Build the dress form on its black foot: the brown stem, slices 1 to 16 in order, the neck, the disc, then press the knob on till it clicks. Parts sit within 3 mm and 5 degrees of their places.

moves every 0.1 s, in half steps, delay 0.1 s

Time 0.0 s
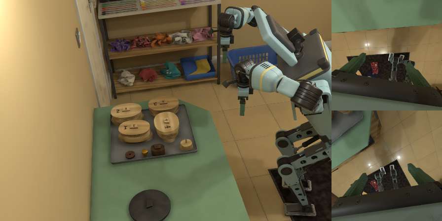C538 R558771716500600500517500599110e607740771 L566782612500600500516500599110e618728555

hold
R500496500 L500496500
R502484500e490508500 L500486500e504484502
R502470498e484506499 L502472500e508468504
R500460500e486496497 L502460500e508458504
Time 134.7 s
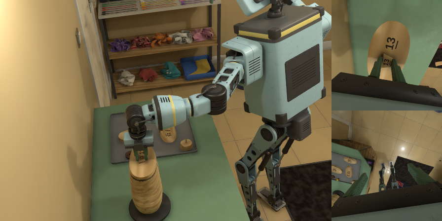C538 R555710769500600500579500561110e624689764 L452769520500600500600500505025e526715542

L500514500
hold
L500504500
hold
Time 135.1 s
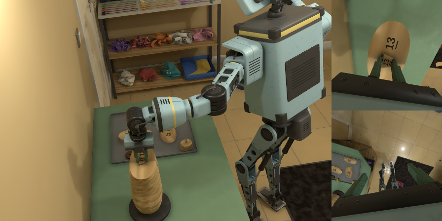C538 R555710769500600500579500561110e624689764 L452771519500600500600500505025e526716542

hold
L500506500500500500517
hold
hold
hold
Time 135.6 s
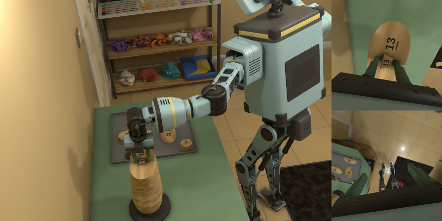C538 R555710769500600500579500561110e624689764 L452772520500600500600500505042e526716542

L499486504
L497460511
L494450537500496500500
L487460572500490500500
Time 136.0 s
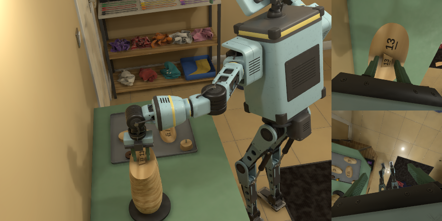C538 R555710769500600500579500561110e624689764 L452768521500600500600500505042e526715542

L481480595500482500500
L479496603500474500500
L480510602500468500500
L481520598501464499500
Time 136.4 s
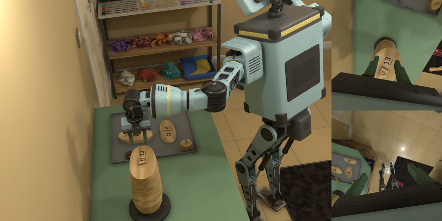C538 R555710769500600500579500561110e624689764 L448763539500600499598500518042e525712542

L483532593501464499500
L483540590501464501500e470516513
L483548588501464501500
L484552583500464500500
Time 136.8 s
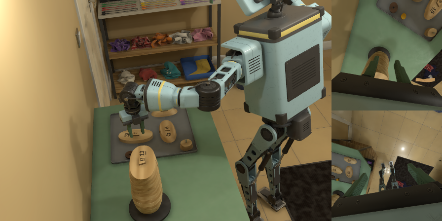C538 R555710769500600500579500561110e624689764 L444769559500600499590500543042e520714545

L484556583501464499500
L484558581501464501500
L486560579500464500500
L486564579500464500500
